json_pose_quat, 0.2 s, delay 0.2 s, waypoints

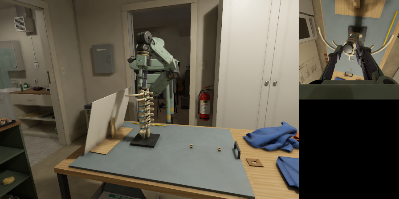R 742 106 1212, 21 -5 -98, -98 -6 -21, 39. Base. Camera 1627 413 1355, -93 -28 -24, -27 96 -4
{"arm": {"position": [0.742, 0.106, 1.212], "rotation": [0.055, -0.720, 0.685, -0.094], "gripper": 0.039}, "base": [0.000, 0.000, 0.000]}

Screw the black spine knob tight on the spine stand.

{"arm": {"rotation": [0.006, -0.950, 0.293, -0.112]}}
